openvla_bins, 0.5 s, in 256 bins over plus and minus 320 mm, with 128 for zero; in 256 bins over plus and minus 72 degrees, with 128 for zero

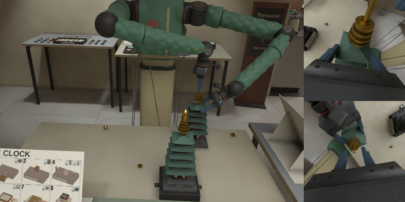R 264 -77 1382, -3 90 44, -32 41 -85, 43. L 283 33 1434, -83 49 28, 5 -44 90, 92. Base. Camera 889, 3 -90 -44

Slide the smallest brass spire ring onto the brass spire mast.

93 127 135 128 128 128 99 128 128 128 128 128 128 202 128 128 128
